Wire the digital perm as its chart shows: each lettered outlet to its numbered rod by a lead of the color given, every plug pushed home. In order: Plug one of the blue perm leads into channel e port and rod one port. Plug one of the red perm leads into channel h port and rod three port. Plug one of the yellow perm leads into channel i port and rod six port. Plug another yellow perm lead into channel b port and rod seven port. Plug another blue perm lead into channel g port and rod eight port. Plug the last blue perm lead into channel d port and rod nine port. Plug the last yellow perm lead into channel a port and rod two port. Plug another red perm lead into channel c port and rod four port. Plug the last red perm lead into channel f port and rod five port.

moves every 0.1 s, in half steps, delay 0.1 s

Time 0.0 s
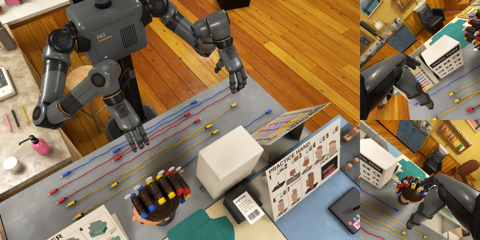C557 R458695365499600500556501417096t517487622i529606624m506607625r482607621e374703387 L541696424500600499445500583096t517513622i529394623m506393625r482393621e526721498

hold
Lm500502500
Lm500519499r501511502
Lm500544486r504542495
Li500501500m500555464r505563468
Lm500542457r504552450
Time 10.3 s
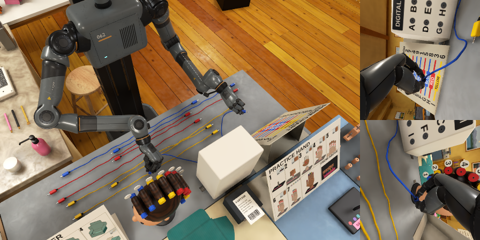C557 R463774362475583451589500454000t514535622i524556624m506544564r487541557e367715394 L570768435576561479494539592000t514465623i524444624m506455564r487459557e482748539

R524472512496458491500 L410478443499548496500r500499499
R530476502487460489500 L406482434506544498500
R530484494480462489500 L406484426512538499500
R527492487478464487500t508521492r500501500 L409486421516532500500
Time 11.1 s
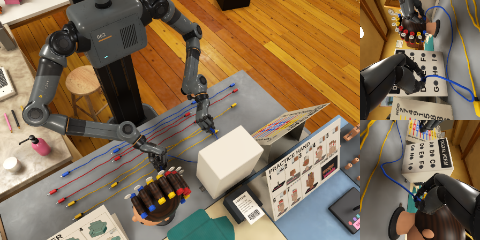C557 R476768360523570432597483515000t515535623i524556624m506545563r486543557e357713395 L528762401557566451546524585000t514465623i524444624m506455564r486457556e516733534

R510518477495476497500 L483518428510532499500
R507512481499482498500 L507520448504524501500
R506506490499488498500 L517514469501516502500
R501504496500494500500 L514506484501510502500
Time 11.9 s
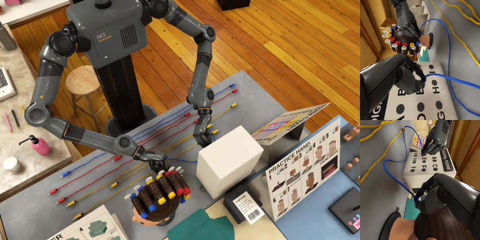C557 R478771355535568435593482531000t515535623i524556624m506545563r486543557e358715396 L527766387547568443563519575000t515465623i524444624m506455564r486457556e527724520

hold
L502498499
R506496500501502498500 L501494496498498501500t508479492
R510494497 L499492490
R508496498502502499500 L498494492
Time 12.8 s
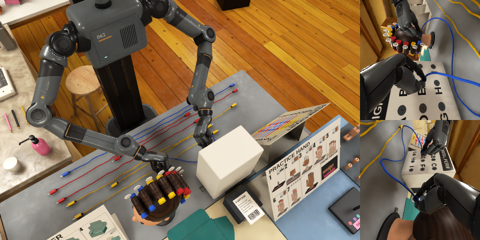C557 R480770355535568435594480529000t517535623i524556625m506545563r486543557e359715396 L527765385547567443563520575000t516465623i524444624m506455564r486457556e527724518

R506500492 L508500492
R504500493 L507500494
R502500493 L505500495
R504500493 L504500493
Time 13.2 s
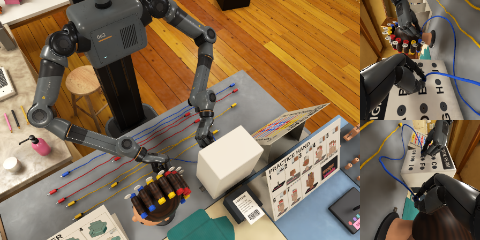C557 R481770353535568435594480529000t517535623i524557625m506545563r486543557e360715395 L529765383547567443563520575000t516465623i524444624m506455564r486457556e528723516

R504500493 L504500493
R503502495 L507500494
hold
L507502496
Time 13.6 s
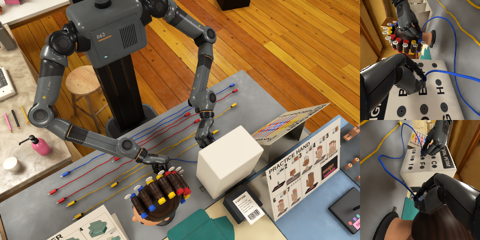C557 R481770352535568435593480530000t517535623i524557625m506545563r486543557e361715395 L529765382546568443563520575000t517465623i524444624m506455564r486457556e528723515

hold
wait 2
R501502498
R503502497
hold
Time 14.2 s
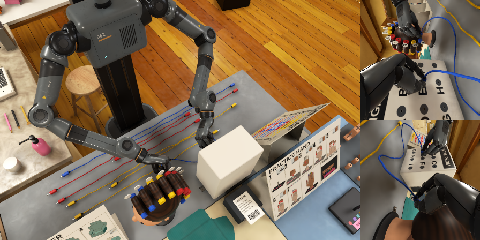C557 R481770352535568435594480529000t517535623i524557625m506545563r486543557e361715395 L529765382546568443563520575000t517465623i524444624m506455564r486457556e528723515

hold
hold
R501502496 L502500501
L498500507
L498500507
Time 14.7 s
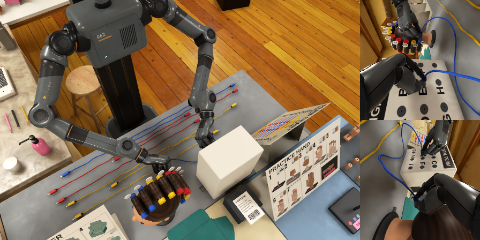C557 R482771352535568435593480530000t517535623i524557625m506545563r486543557e362716395 L529765383547567443563520575000t517465623i524443624m506455564r486457556e528723516

L499498504
R498500499 L502496499
L503498495
L504500493
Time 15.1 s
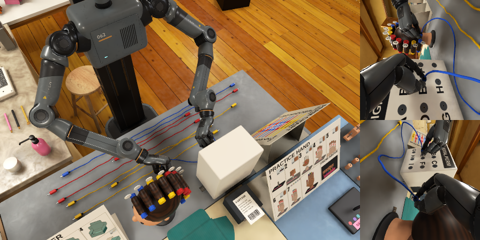C557 R482771351535568435593480530000t517535623i524557625m506545563r486543557e362716395 L529765383547567443563520575000t517465623i524443624m506455564r486457556e528723517

L503502495
L503500497
hold
hold
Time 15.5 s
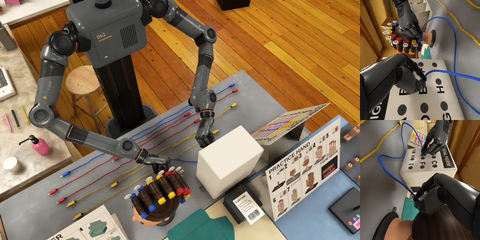C557 R482771352535568435593480530000t517535623i524557625m506545563r486543557e362716395 L529765383547567443563520575000t517465623i524443624m506455564r486457556e528723516

L503502497
hold
R501500496 L500500500
R502500493 L497500505
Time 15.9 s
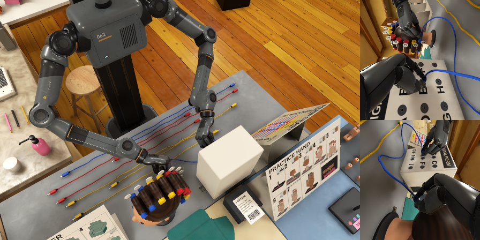C557 R482771352535568435593480530000t517535623i524557625m506545563r486543557e362716395 L529765383547567443563520575000t517465623i524443624m506455564r486457556e528723516

L495502503
L496504499t504479492
L497502495
L500502494
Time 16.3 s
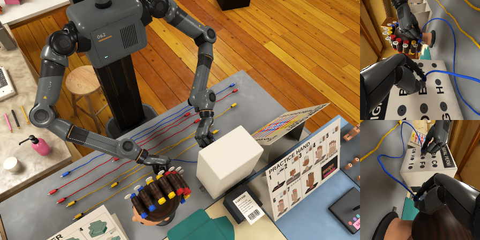C557 R482771351535568435593480530000t517535623i524557625m506545563r486543557e362715395 L528765383547567443563520575000t517465623i524443624m506455564r486457556e527723516

L504502493
L505502495
hold
hold
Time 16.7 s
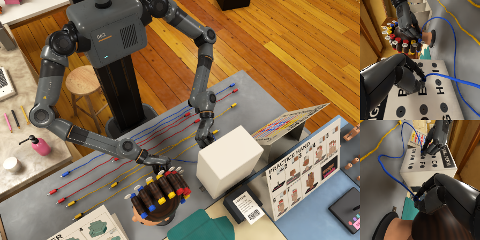C557 R482771351535568435593480530000t517535623i524557625m506545563r486543557e362716395 L529765382547567443563520575000t515465623i524444624m506455564r486457556e527723515

R502502493 L506502492
R505502488 L511502487
R506502484 L512504484
R507504481 L512504484
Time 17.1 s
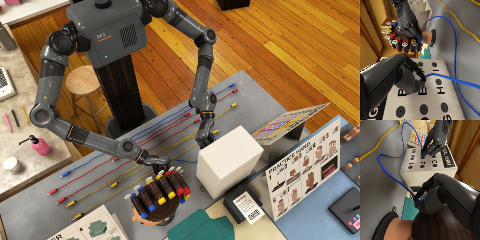C557 R482771351535568435593480530000t517535623i524557625m506545563r486543557e363716395 L529765381547567443563520575000t515465623i524444624m506455564r486457556e528723514

R507506480 L514504484t507479492
R510506477 L518506481
R510506475t504521492 L518508481
R508506477 L518506483
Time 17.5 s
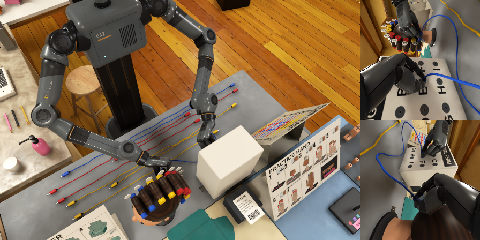C557 R483771349535568436593480530000t517534623i524557625m506545563r486543557e365716395 L530766379546567442563521575000t516465623i524444624m506455564r486457556e528722512

R509506479 L518508483t503479492
R507506481 L517508485
R505504486 L514506490
R502504491 L509504496
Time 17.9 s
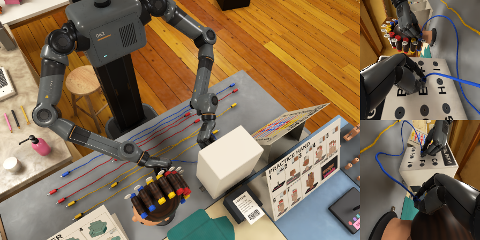C557 R484771349535568436593480530000t517534623i524556624m506545563r486543557e365716394 L530766379546567442563521575000t515466623i524445624m506455564r486457556e528722511

R500504492 L509504496
hold
hold
R499502496 L504502499
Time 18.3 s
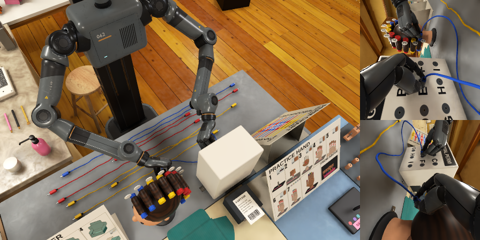C557 R483771349535568436593480530000t516534623i524556624m506545563r486543557e364716395 L530766379546568443563521575000t514465623i524444624m506455564r486457556e528722512

R498502501t505517494i499484493 L499500502t504484495i499516493
Rt502506498i500494498 Lt502495499i500505498
R499500498t500499500i500501500 Lt500501500i500499500
Rt500498500i500501500 Lt500501500i500499500
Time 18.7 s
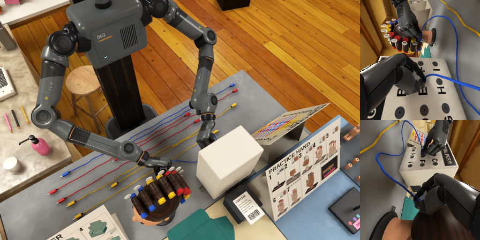C557 R483771349535568435593480530001t516534623i524557625m506545563r486543557e364716395 L530766380547567443563520575000t514466623i524444624m506455564r486457556e528723513

R499498502t500498500i500501500 L497496503t500502500i500499500
R489482520t500498500i500501500 L489484513t501502500i500499500
R470466535502502499500t500498500i500502499e458464490 L479466528499498502500t501502500
R433460530499514496500t501495500i501507499m500499504r500498504e429470506 L474442542498488501500t501505500i500494500m500501504r500501503
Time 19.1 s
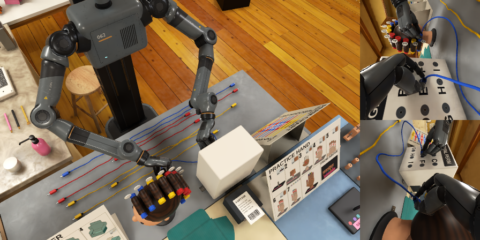C557 R482769351534568435594480529004t516532623i525559625m506545563r486543557e359712394 L529764381547568443563520575004t514468623i525441625m506455564r486457556e528722516

R399466517498526492500i501506500m500500506r500497506 L472422549499476498500t502504500i501493500m500500506r500502506
R380476501496530486500t501497501m500500506r500498507 L477412547501464498500m500500506r500503507
R375484488495530481500m500500506r500499505 L485414543501456498500m500500506r500501506
R373490482494528477500m500499505r500500504 L488430547499454498500t501501500m500501505r500500504
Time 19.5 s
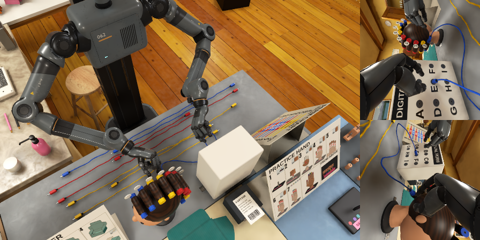C557 R464762354528566430596475515011t517527623i525565624m506545569r487540562e344712400 L525750391555567451550521584010t516472623i525435625m506455569r487460562e526725523

R373494480491528475500m500499504 L486450556500452500500t501501501r500499503
R371498481492530477500 L481478569501452498500m500500502r500500502
R366506480493536483500r500500501e482576666 L476500581501452498500
R364510478498544492500e476526614 L473520586499452498500
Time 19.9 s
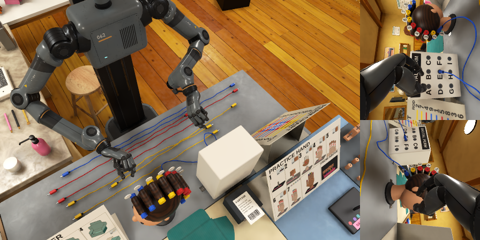C557 R438759350524558422591459498011t517527624i525566625m506543574r487540566e328727430 L522739404568567472519521596012t517473624i525434625m506456574r487460566e519732524

R372512478504548499500e463482557 L471532584501452498500e449536520
R384512477507550504500 L472542582501450498500e450534515
R395514478511552510500 L473548578501450498500e448532514
R402518481514552515500 L474554573501452498500
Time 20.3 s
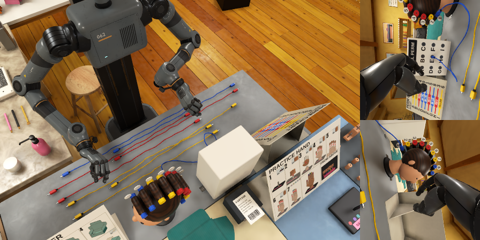C557 R410761346500559419584457468011t517527624i525566625m506543574r487540567e322726445 L517745423574567497485521597012t517473624i525434625m506456575r487460567e509740529

R407522483517552516500t500499500 L478558566501452498500
R409524485517552516500 L485564543501452498500
R410524482514552515500 L492572517502454499500
R409528477512550513500e514516492 L501570498502458499500e437528457
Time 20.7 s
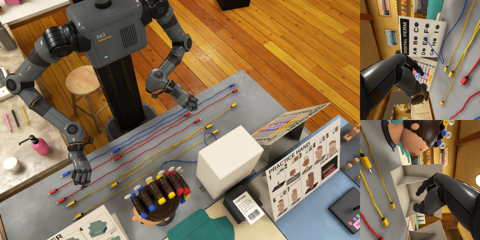C557 R389765343465565432570470435012t517526624i525566625m506543574r487540567e319722442 L512757437571566522453522586012t517473624i525434625m506456575r487460567e497745530

R411532476511548510500e518518489 L512562491502464499500e444522459
R426532478508540506500 L516546498502474499500e466512472
R443532482503530503500 L516532504499482498500e483504484
R467524486501518502500 L512518505500490500500e486502493
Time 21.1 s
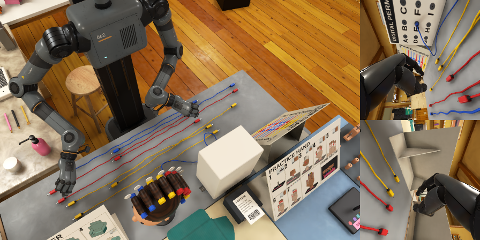C557 R370771338442566453547479414012t517526624i525566625m506543574r487540567e322725441 L514770437563566541432521571012t517473624i525434625m506456575r487460567e487750522

R483516492501510502500 L507510504500494500500e485504498
R493508496 L503506503e482504503
R496506499500502500500 Le484504502
R498502501500502500500 L502500499500500500500
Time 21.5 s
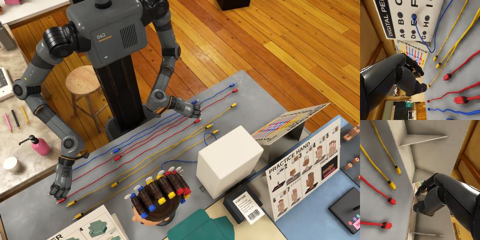C557 R365774336437565458539480410012t517526624i525566625m506543574r487540567e324727440 L516773438561566545428521567012t517473624i525434625m506456575r487460567e483751522

hold
hold
hold
hold
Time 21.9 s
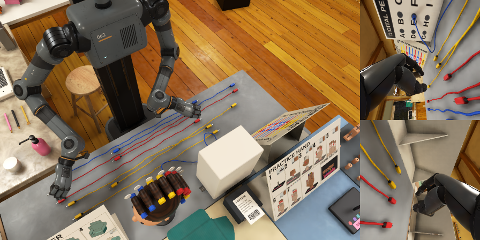C557 R365775336436565459538480410012t517526624i525566625m506543574r487540567e325728440 L516773438561566545428521567012t517473624i525434625m506456575r487460567e482751522

hold
hold
R499498502
hold
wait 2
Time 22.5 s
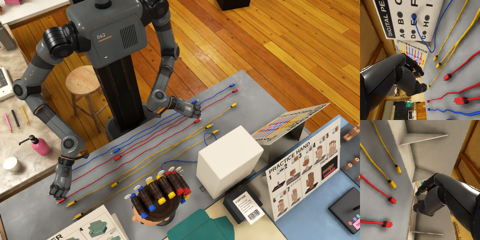C557 R365774336436565459538480410012t517526624i525566625m506543574r487540567e324728440 L516773438561566545428521567012t517473624i525434625m506456575r487460567e482751522

R498526499 L499526498500502500500
R496554499500498500500 L499554496
R494572502 L500572494498504501500
R496572499 L500574494498504501500
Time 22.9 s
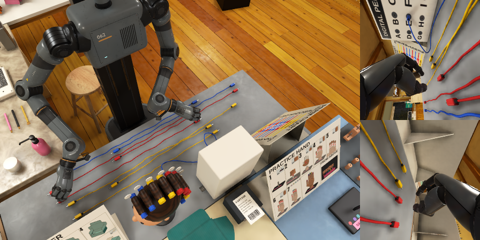C557 R364782336437565458539480410012t517526624i525566625m506543574r487540567e326729440 L516780437561565544429521567012t517473624i525434625m506456575r487460567e482751522

R498560501 L499562496
R498540501 L499542498500502500500
R498522501 L500520500
hold
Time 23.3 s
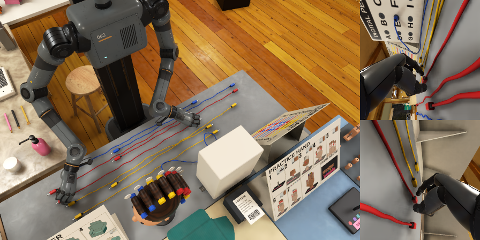C557 R363793336437565458539480410012t517526624i525566625m506543574r487540567e330733441 L516792436562565543430521569012t517473624i525434625m506456575r487460567e481751521

hold
hold
R500502500
R500504500
hold
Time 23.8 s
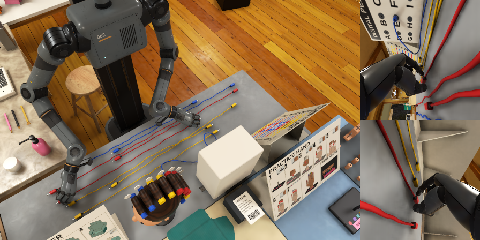C557 R364794336437565458539480410012t516526624i525566625m506543574r487540567e330733441 L516792436562566543431521569011t517473624i525434625m506456575r487460567e481751521

Rt501500500
Lt500501499
R500502500t502500500
Rt502503500i500498500 Lt500497500i500501501
R498500499499498498500t501505500i499496500 L504502499i499504500
R497498497t501505500 L506502498500498500500
R497498495t501505500i500496500 Lt500496500i499506500
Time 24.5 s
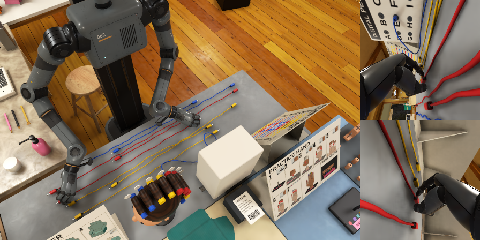C557 R364794336437566458539480410009t516528624i525564625m506543574r487540567e330733441 L516792436562566543431521569009t516472623i525435625m506456575r487460567e481751521

R499498496t501505500i500496500 L502500499500502500500t501495500
Rt500504500i499496500 Li500505500
R501496502t500504500i500496500 L500498500t500496500i499506500
R501484502t501504499i500496499 L498488501t500497499i499505498
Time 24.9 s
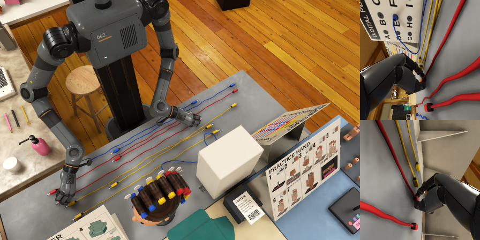C557 R363794336438566458540480410002t517534624i525560625m506543574r487540567e330733441 L517792436562566543431521569002t517467624i525441625m506456575r487460567e481751521

R505470503501496502500t502513496i499488495m500500498r500500498e485484498 L498474499500502500500t501488496i499513495m500500498r500500498
R517452508501488502500t503521492i499480491m500500497r500500497e473474501 L495458497504510499500t503479492i499520490m500500497r500500497
R535440515500480500500t503522491i498479490m500500497e466468505 L495446495510518497500t503477491i498521490
R564436524499470498500t504523491i498478490m500500497r500500497 L502430493515528496500t505477491i498522489m500500497r500500497
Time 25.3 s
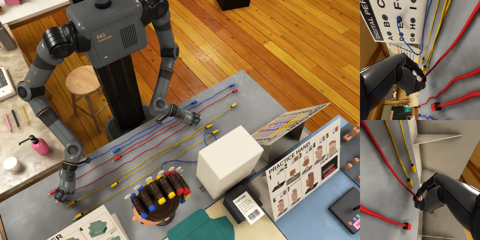C557 R365788336439565455543480412000t516536623i524558624m506544573r487540565e326730441 L516787436564565541433521571000t515466623i524443625m506456573r487460565e482751523

R591438530500464500500m500500497r500500497 L512414491517536493500m500500497r500500497
R606442532500462500500t507521492m500500497 L518410491516540492500m500500497e555482529
R610444531502462499500m500500497r500500497 L521412492518542489500t508479492m500500497r500500497
R609444529502462499500e498484469 L525414493517542487500
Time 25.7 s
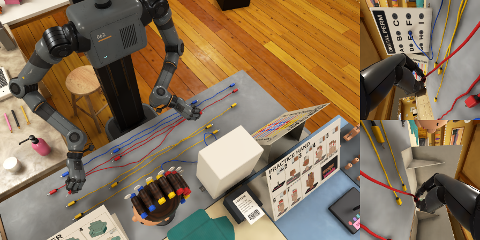C557 R386773343454566440566480428000t513537623i524557624m506544568r487540561e322724439 L519767434578556529457513589000t513464622i524444625m506456569r487460561e494747530

R610448531502462499500t508521492m500500497r500501497e503486464 L525418493515542488500m500500497r500499497
R610450531500462500500e510488460 L526428489515542488500
R610452531500462500500e515492457 L526444481515540488500t508479492m500500497r500499498
R612454530501462498500t508522492m500501498r500501498e520494451 L524478465518540489500
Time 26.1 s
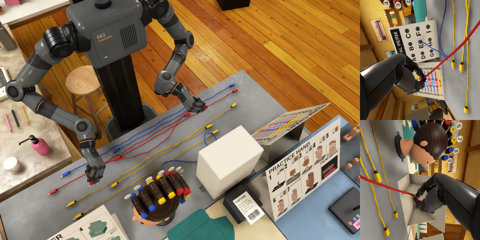C557 R407763348470566431582481446000t513537623i524557624m506544566r487541558e322722433 L524752432588547511484505599000t514464622i524444625m506456566r487459558e503742535

R613458528501462498500 L517514448521540492500
R613464528502462499500 L513546432524538496500i498522489m500499499r500499499
R615468529502462499500 L511568423524536498500
R618472531502460499500t509521491r500501500 L509578419527534501500
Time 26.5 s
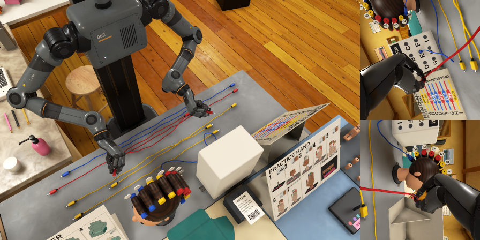C557 R431754355490567426593481470000t514537623i524557625m506545564r486542556e329721422 L528753420591541492513490599000t514464623i524444625m506456564r487458557e513736533

R618474531502460499500 L509578419528532503500
R618478531501462498500 L509576419528532503500
R617482527501462498500 L508574419528532503500
R614490515502460499500 L499562426523530502500t505479492r500499500
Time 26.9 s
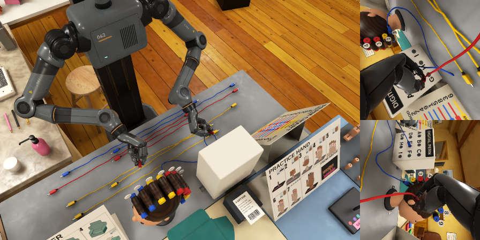C557 R457749361511567427598481497000t515537623i524558625m506545564r486543556e341722410 L530769402588543479536471589000t514464623i524444625m506455563r486458556e517734519

R603500499502460499500 L489548437519526501500
R580510483501466498500 L483534453515522500500
R553516474503474497500 L483520467510516499500
R527514476502484499500 L487508481506510500500
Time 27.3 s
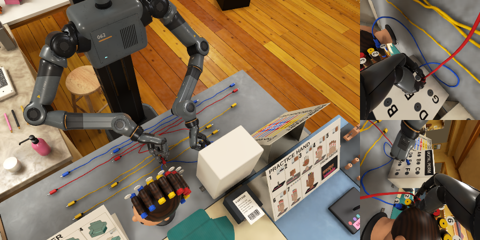C557 R479749362530567433595481524000t515536623i524558625m506545564r486543556e354719400 L528779388583547469551458575000t512464622i524444624m506455563r486457556e519732506

R512510482502492499500 L491504490502506501500
R504508491 L495500495501504502500
R503504495500498500500 L498500499
L499500498
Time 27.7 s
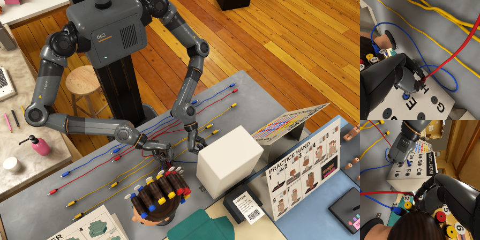C557 R484752358536568436593480531000t515536623i524558625m506545564r486543556e358716396 L526780385581548466556456570000t512464622i524444624m506455563r486457556e519731503

R499500498
hold
hold
R505498495 L498502494497492495500
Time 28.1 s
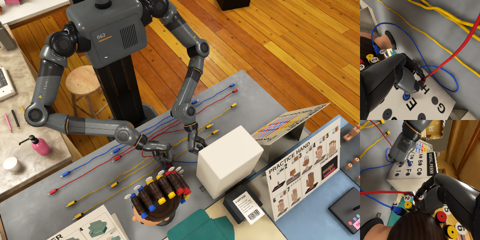C557 R484752358536568436593480532000t515536623i524558625m506545564r486543556e358715396 L526781385581548466556456570000t512464622i524444624m506455563r486457556e519731502

R509498487500498500500t508522491i498478489 L497502490491486490500
R509500487 L496502493
R506502490 L499500496497496497500
R507498494 L501500498
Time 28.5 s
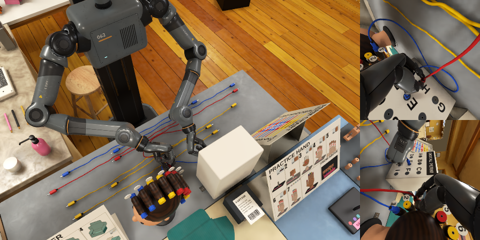C557 R485752356536568436593481532000t516536623i524558625m506545564r486543556e359714395 L525781384585543469549456575000t512464622i524444624m506455563r486457556e515733501

R505498495 L503500497
R504500493 L505500495
R504502491 L504500493
L504500491
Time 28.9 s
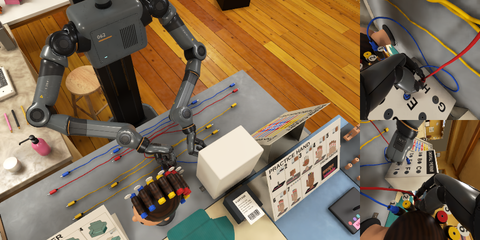C557 R486752355537568436593481532000t516536623i524558625m506545564r486543556e361714394 L526781383585543470549457576000t512464622i524444624m506455563r486457556e515733500

L504500493
R499500498 L507500494
L507500494
L505500495
